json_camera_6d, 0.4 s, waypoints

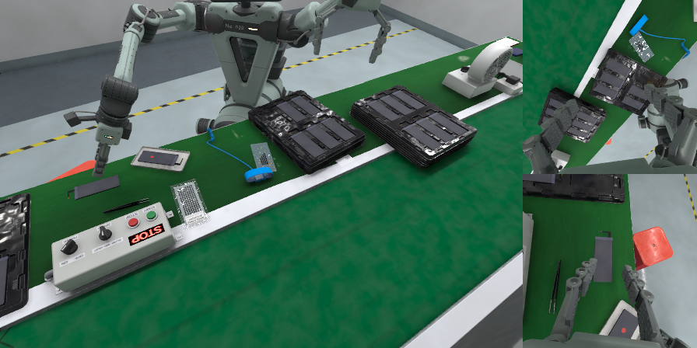R -445 -30 745, -52 66 55, -28 -74 62, 51. L 195 -277 641, -2 66 75, -96 -22 16, 116. Camera 631, 2 -65 -76
{"right": {"position": [-0.445, -0.030, 0.745], "rotation": [-0.809, -0.167, -0.564, -0.278, -0.735, 0.618], "gripper": 0.051}, "left": {"position": [0.195, -0.277, 0.641], "rotation": [-0.277, 0.721, -0.635, -0.961, -0.223, 0.165], "gripper": 0.116}}

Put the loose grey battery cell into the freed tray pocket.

{"right": {"position": [-0.496, 0.001, 0.731], "rotation": [-0.748, -0.085, -0.658, -0.433, -0.689, 0.581], "gripper": 0.054}, "left": {"position": [0.195, -0.277, 0.641], "rotation": [-0.277, 0.722, -0.635, -0.961, -0.223, 0.165], "gripper": 0.116}}
